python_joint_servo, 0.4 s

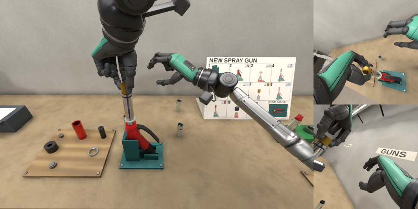R joints 66 35 -44 91 123 -25 -59, 647 3 1012, 42 76 -49, 25 43 87, 45, tips 15 17 124, 23 77 125, 6 77 125, -10 40 66, -22 39 59. L joints 153 26 -113 106 96 -92 105, 508 79 1040, 0 0 -100, -81 -58 0, 17, tips 15 -30 124, 24 -62 125, 6 -62 125, -10 -40 62, -21 -39 56. Torso joints 154. Base. Head 0 22. Camera 202 0 1208, 81 0 -59, 0 -100 0
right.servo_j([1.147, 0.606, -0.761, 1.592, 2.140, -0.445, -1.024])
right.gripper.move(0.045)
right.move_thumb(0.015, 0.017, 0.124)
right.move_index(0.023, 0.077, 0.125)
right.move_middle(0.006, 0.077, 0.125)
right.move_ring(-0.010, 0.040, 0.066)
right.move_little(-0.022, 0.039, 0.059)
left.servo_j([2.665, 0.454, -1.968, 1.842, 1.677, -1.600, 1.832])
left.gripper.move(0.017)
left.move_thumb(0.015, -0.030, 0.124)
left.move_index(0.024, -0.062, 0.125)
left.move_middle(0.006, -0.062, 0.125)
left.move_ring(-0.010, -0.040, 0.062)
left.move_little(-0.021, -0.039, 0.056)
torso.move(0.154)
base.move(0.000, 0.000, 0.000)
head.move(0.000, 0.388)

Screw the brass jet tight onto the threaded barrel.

right.servo_j([1.146, 0.605, -0.760, 1.590, 2.141, -0.445, -1.026])
right.gripper.move(0.046)
right.move_index(0.024, 0.077, 0.125)
right.move_little(-0.021, 0.039, 0.060)
left.servo_j([2.576, 0.771, -1.872, 1.991, 1.611, -1.220, 1.016])
left.gripper.move(0.002)
left.move_thumb(0.017, -0.046, 0.119)
left.move_index(0.022, -0.054, 0.123)
left.move_middle(0.006, -0.056, 0.122)
left.move_ring(-0.010, -0.040, 0.058)
left.move_little(-0.021, -0.040, 0.053)
